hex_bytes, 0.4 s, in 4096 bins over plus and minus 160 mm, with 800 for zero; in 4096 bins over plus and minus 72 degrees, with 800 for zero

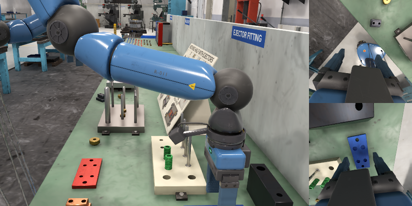R 134 349 473, 0 100 0, 5 0 -100, 74. L -345 216 1238, 0 100 0, 60 0 -80, 94. Base. Camera 398, 1 31 95, 100 -2 0

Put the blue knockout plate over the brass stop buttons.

8027F292E800800800370800800800800800800000800800800
